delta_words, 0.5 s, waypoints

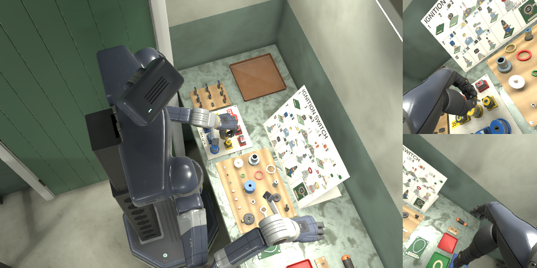R 272 1393 338, 0 100 0, 96 0 29, 96, tips 15 -12 123, 21 106 124, 4 106 125, -13 107 122, -28 104 102. L 79 1726 835, 3 100 2, -95 3 -32, 1, tips 15 -38 124, 24 -54 126, 6 -54 125, -10 -42 56, -22 -41 51. Base. Camera 1838, -2 90 44, 100 2 0

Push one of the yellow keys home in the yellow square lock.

R right 0 tipaway 0 L right 4 down 17 near 10 tipaway 1 tipleft 2 close 1t501490497i499505497m500504498r500500500l500500500 B500500500
